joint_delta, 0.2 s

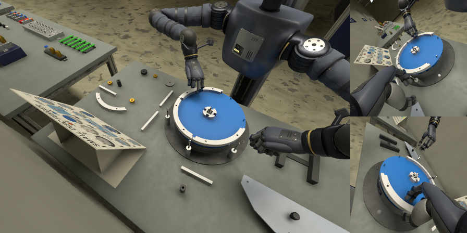R joints 81 48 -81 134 77 -59 18, 370 -42 111, -1 2 -100, 35 94 2, 31, tips 15 24 124, 24 70 126, 6 70 126, -10 40 63, -21 39 57. L joints 67 80 -53 103 119 -82 -52, 441 350 173, 0 0 -100, -26 97 0, 32, tips 15 -23 124, 24 -70 125, 6 -70 125, -10 -40 66, -22 -40 59. Torso joints 606. Base. Camera 812 346 641, -38 -47 -80, -79 61 1

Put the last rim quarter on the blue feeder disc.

R516524521465543491473499t500500500i500500500m500500500r500500503l500500503 L501499500500499499501501t500499500i500501500m500501499r500500500l500500500 B500500500
